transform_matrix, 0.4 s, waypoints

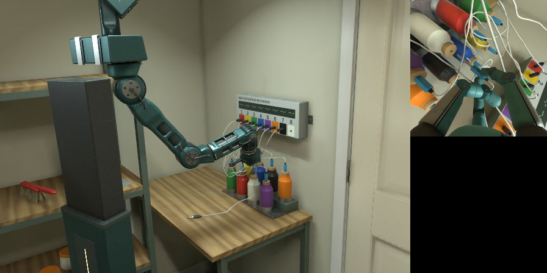R 630 -174 240, 82 37 -44, 40 19 90, 19, tips 0 29 106, 10 6 152, -10 6 152. Base. Camera -727 -948 755, 77 59 -25, 60 -80 -5
matrix: -0.414 0.397 0.819 0.630 0.910 0.188 0.369 -0.174 -0.008 0.898 -0.439 0.240; gripper: 0.019; thumb: 0.000 0.029 0.106; index: 0.010 0.006 0.152; middle: -0.010 0.006 0.152
base: 0.000 0.000 0.000

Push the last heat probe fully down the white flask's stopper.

matrix: -0.422 0.410 0.809 0.629 0.907 0.201 0.371 -0.174 -0.011 0.890 -0.457 0.252; index: -0.011 -0.006 0.137; middle: 0.010 -0.006 0.137
